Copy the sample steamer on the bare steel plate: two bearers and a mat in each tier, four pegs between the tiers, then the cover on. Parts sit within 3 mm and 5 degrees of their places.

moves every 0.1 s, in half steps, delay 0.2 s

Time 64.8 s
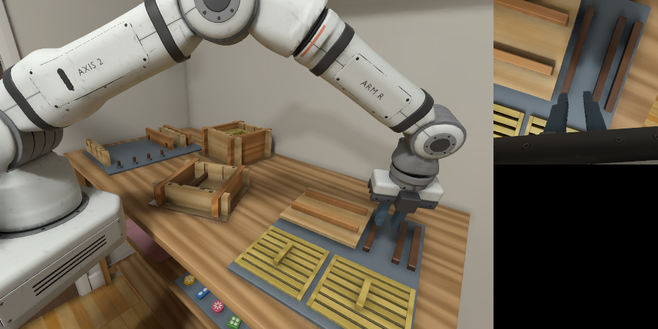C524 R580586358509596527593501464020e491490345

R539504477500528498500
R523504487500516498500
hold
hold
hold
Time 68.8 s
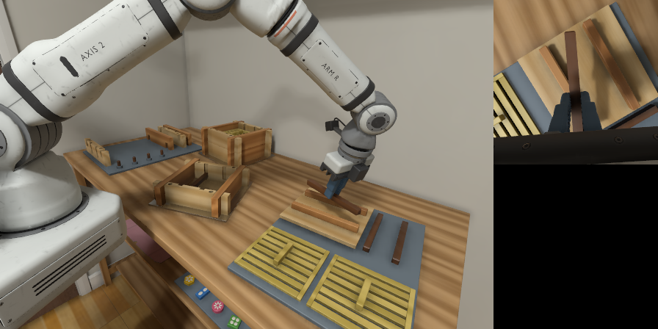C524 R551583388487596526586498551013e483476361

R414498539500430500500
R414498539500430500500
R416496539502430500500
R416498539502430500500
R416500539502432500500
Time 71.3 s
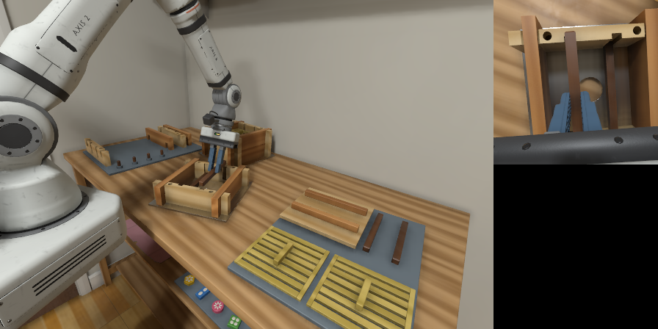C524 R474587424483595473405492531013e445456399

R504508499
R506506499500502498500
R506506499499502490500
R504508499496500484500
R498506500496500486500
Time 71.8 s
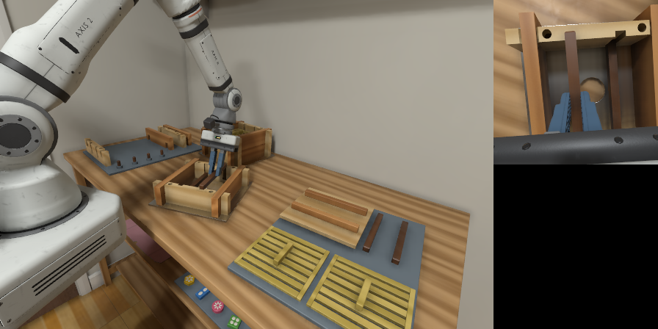C524 R475588424484595473405493532013e446457399

R498508500
hold
hold
R500500500
hold
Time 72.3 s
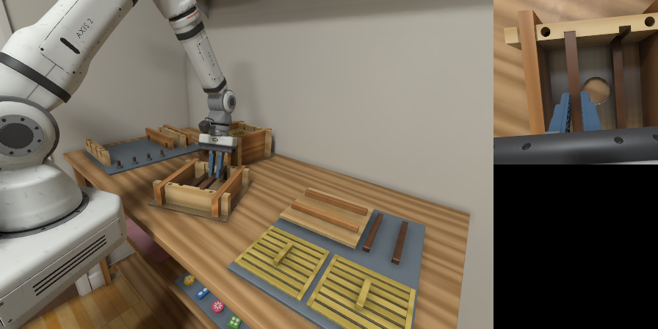C524 R475590424491595471405500531013e445457401

R500502500
R500512500
R500526500
R500536500
R500540500
R500534500
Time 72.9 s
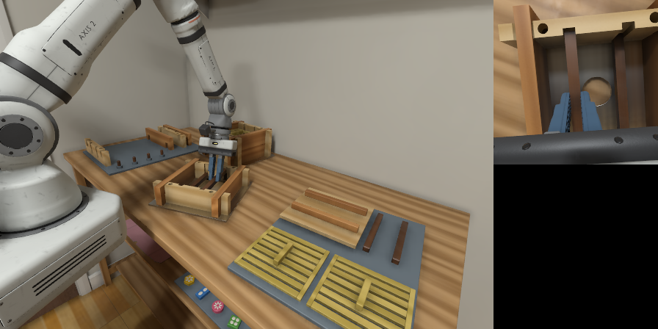C524 R475594424491595471405500531013e446459402

R500526500
hold
hold
R500506498500500500513
hold
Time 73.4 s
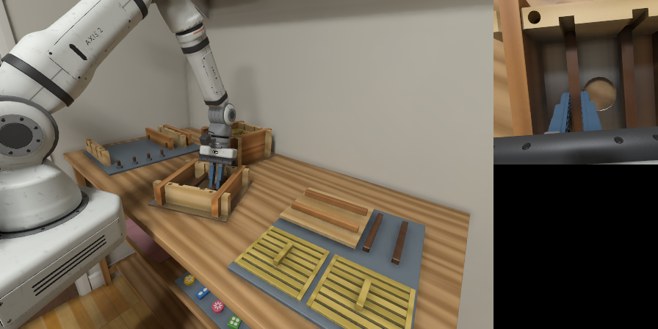C524 R475600424491595471405500531013e449463405

hold
R500502500
hold
hold
hold
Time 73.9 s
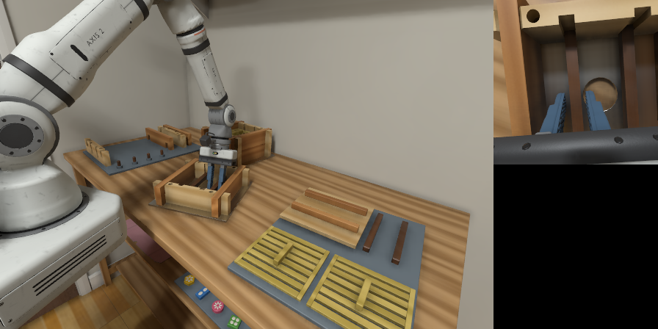C524 R474601424491595471405500531026e449464406

R500472500
R500442500
R501410496
R508396487
R526398468502502500500
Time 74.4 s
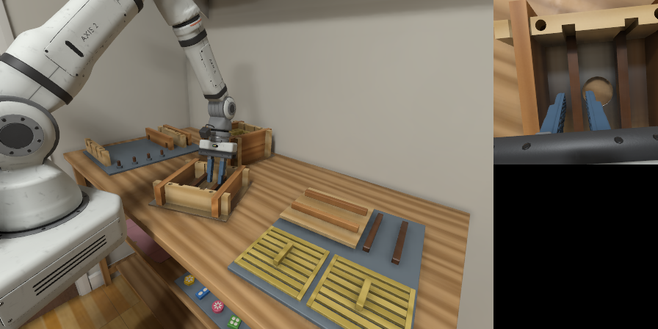C524 R475590424491595471405500531026e445457401

R543416446504506499500
R561448424504510499500
R572476414504514499500
R577500409504514498500
R577514409506514497500
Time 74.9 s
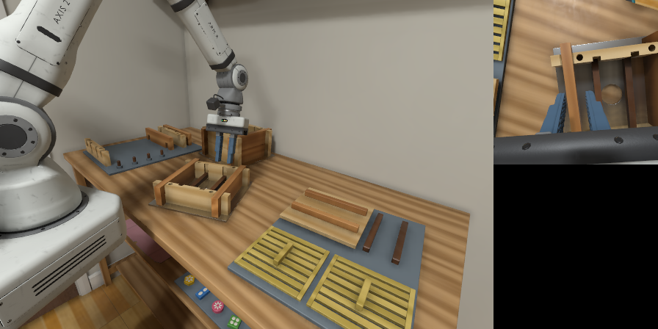C524 R485572411490596475407500536026e441448387

R575524408506514497500
R575528410504514498500
R575532410503512496500
R573536412505512495500
R574536414505514495500
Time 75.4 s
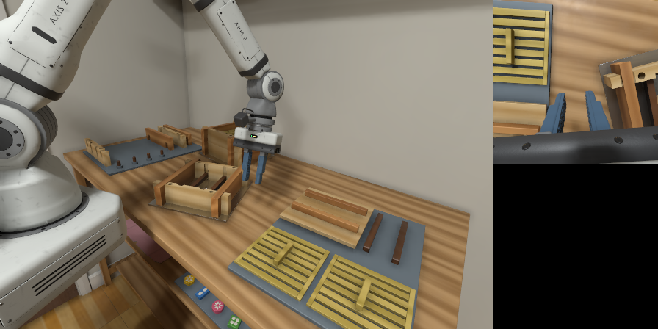C524 R506578386488598482413499549026e455451373

R570536416503514496500
R561530428503510496500
R549524441503508496500
R539516455501506496500
R526512468500504498500
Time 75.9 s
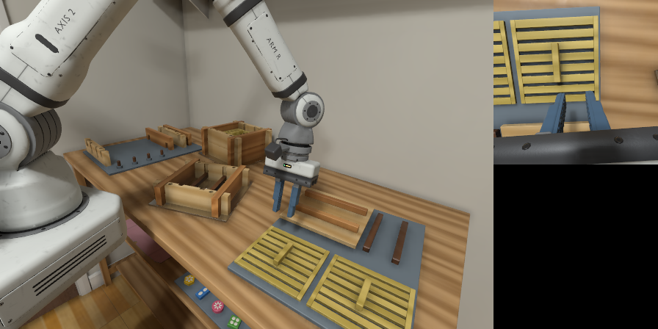C524 R521585367490599487418499557026e465457364

R514504484
R505502495500502500500
R502500500
R500500500
R498500498
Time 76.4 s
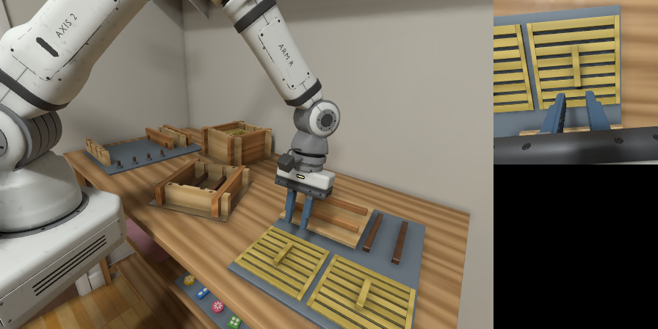C524 R526587362490599488420499560026e470460360

R488508487
R477518475
R470530468
R472538467
R481544478
